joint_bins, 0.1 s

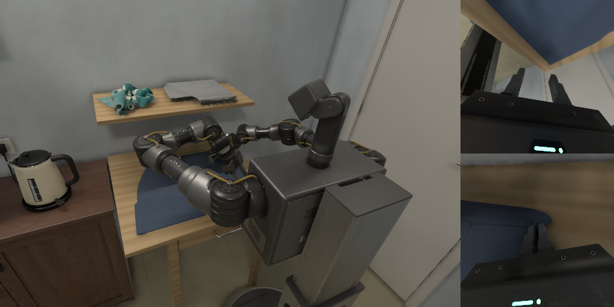R joints 83 -1 -108 51 -31 -17 -63, 774 31 827, 66 29 -69, 40 -92 0, 7. L joints 86 27 -78 120 -70 16 50, 384 37 941, -26 -49 -83, 70 -69 18, 50. Torso joints 668. Base. Camera -365 487 1623, 75 -38 -54, -41 -91 7

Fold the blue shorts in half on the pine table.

128 128 128 128 128 128 128 19 131 123 125 125 127 128 124 116 128 128 128 128
